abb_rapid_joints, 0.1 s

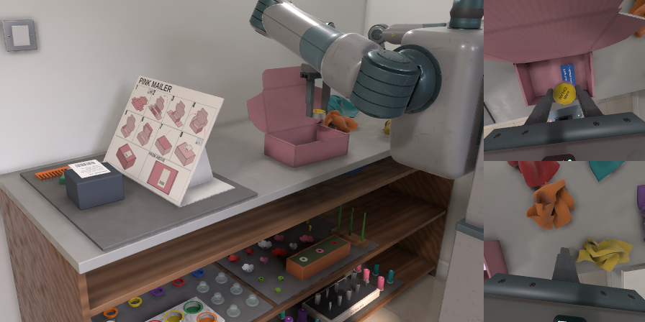R joints 101 63 -103 84 -85 87 -142, 622 -523 972, 0 0 -100, -30 -96 0, 0. L joints 105 -7 -106 74 -69 78 -108, 585 -164 993, -1 1 -100, -8 -100 -1, 56. Torso joints 699. Base. Camera -431 998 1381, 72 -60 -35, -63 -78 2
T_ROB_R: MoveAbsJ [100.9,63.1,-103.1,84.4,-85.3,86.9,-142.2], vmax, fine, tool0;
T_ROB_R: g_MoveTo 0.0;
T_ROB_L: MoveAbsJ [105.4,-7.4,-106.3,74.0,-69.4,77.6,-107.8], vmax, fine, tool0;
T_ROB_L: g_MoveTo 56.5;
Set_torso [699.1];
Set_base [0.0,0.0,0.0];

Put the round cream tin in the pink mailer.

T_ROB_R: MoveAbsJ [100.9,63.0,-103.1,84.5,-85.3,87.0,-142.1], vmax, fine, tool0;
T_ROB_L: MoveAbsJ [100.2,-10.3,-109.1,70.4,-73.0,74.0,-108.0], vmax, fine, tool0;
T_ROB_L: g_MoveTo 54.2;
Set_base [-0.1,-0.2,0.0];
